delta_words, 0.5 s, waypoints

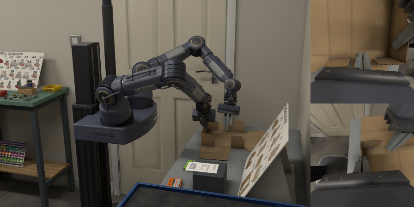R 239 641 1791, 14 82 56, 97 -1 -24, 3. L 347 657 1805, -19 95 -27, -95 -10 29, 4. Base. Camera 684, -1 28 96, 100 3 0

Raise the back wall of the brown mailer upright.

R right 1 down 12 near 2 tipaway 0 close 2 L right 45 up 10 away 30 tipaway 9 ccw 3 tipright 6 open 52 B500500500
